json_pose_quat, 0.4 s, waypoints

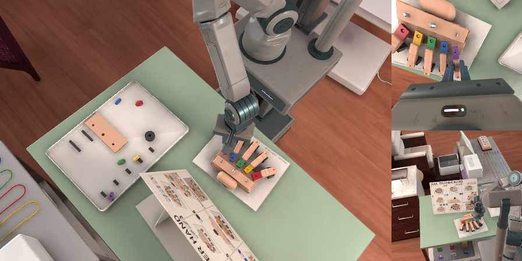R 394 159 916, -1 0 -100, 52 -86 0, 14. Base. Camera 797 329 1904, -33 -24 -91, -71 70 7
{"arm": {"position": [0.394, 0.159, 0.916], "rotation": [0.001, -0.963, -0.268, 0.004], "gripper": 0.014}, "base": [0.000, 0.000, 0.000]}

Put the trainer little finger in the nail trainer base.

{"arm": {"position": [0.394, 0.159, 0.905], "gripper": 0.000}}
